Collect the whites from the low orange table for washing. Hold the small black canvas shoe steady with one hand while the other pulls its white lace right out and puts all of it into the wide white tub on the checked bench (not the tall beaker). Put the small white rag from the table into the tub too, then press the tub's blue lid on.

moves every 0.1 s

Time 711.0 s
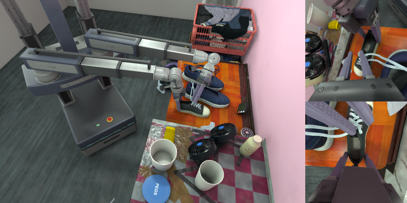C553 R540723413520598495475500403051e503661421 L557705409461570440474555580022e556661453

L500498500507486512500
L499498501507485512500
L500498501507485512500
L500498501507485512500
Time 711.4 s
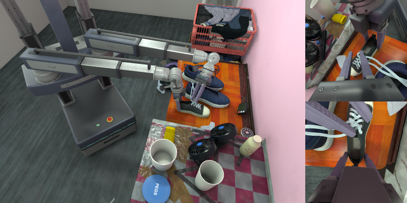C553 R540723413520598495475500403051e503661421 L557705409462569439450540576022e556661454

L500498500507486511500
L500498500507486512500
L500498500507486512500
L500498501507485512500
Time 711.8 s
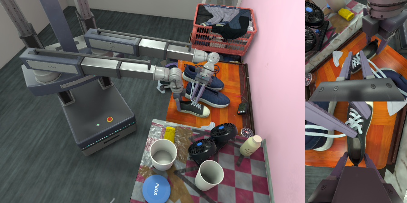C553 R540723413520598495475500403051e503661421 L557705409463569438430523568022e556661455

L499498501507485512500
L500498501507486512500
L500498500507486512500
L500498500507486512500
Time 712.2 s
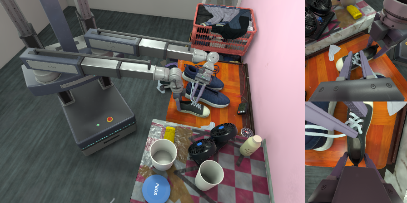C553 R540723413520598495475500403051e503661421 L557705410464569437416504554022e555661455

L499498500506486512500
L500498501506486512500
L500498501506486511500
L500498501505489509500
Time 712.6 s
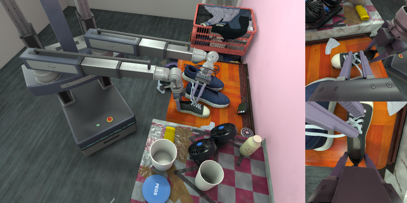C553 R540723413520598495475500403051e503661421 L557704410465568436408486536022e555661456

L499498500504492507500
hold
hold
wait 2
L500500500500501498490
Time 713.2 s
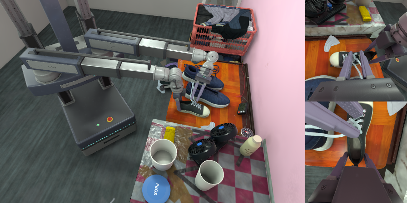C553 R540723413520598495475500403051e503661421 L557704410465568436407481531022e555661457

L500501499500502496500
L499503499500504493500
L499504499500505491500
L500505499500506490500
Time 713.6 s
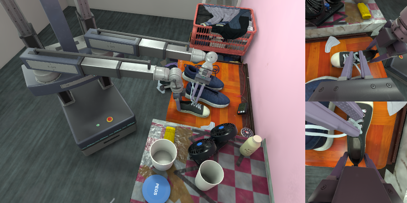C553 R540723413520598495475500403051e503661421 L557706410467571437407489536012e553661456

L500506499501506491500
L499506498502504493500
L499506498503502494500
L499505498503501496500
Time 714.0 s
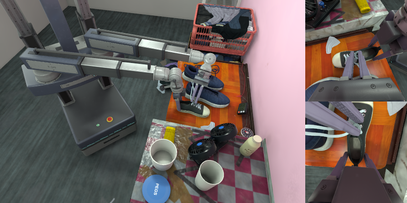C553 R540723413520598495475500403051e503661421 L557709409471575441409497541012e551661454

L499504499503501498500
hold
hold
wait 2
L499499500500499500488
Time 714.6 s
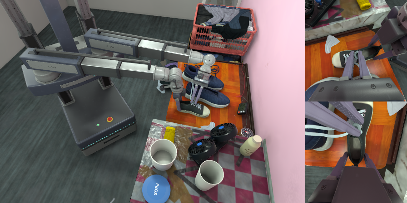C553 R540723413520598495475500403051e503661421 L557710409472577443409498542012e550661452

hold
L500499500500500500500
hold
hold
